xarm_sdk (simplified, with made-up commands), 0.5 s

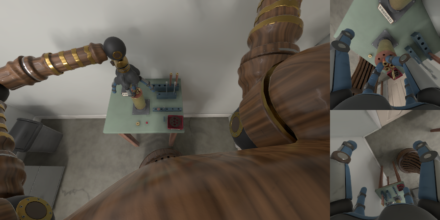R 108 -751 427, 0 0 -100, 0 100 0, 195, tips 0 -110 179, 109 0 179, 0 109 179, -109 0 179. L 545 -9 217, -1 -2 -100, 94 -35 0, 13, tips 0 16 179, 115 0 177, 0 -17 179, -115 0 177. Base. Camera 94 -26 828, 39 -16 -91, -37 -93 0
right.set_servo_cartesian([108.0, -751.0, 427.2, 179.9, -0.1, 180.0])
right.set_gripper_position(850)
right.move_thumb(0.0, -109.6, 178.9)
right.move_index(109.4, 0.0, 179.0)
right.move_middle(0.0, 109.4, 179.0)
right.move_ring(-109.4, 0.0, 179.0)
left.set_servo_cartesian([545.4, -9.0, 216.6, 180.0, 1.5, 69.2])
left.set_gripper_position(57)
left.move_thumb(0.0, 15.6, 178.6)
left.move_index(115.1, 0.0, 177.2)
left.move_middle(0.5, -17.0, 179.2)
left.move_ring(-115.2, -0.1, 176.9)
base.move(0.0, 0.0, 0.0)

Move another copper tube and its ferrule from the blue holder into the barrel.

right.set_servo_cartesian([108.0, -751.2, 427.1, 179.9, 0.0, 180.0])
left.set_servo_cartesian([545.4, -9.2, 216.2, 180.0, 1.5, 69.3])
left.set_gripper_position(87)
left.move_thumb(0.0, 19.6, 177.3)
left.move_index(119.1, 0.0, 175.2)
left.move_middle(0.5, -20.0, 178.0)
left.move_ring(-119.2, -0.1, 174.9)
base.move(0.0, -0.1, 0.0)
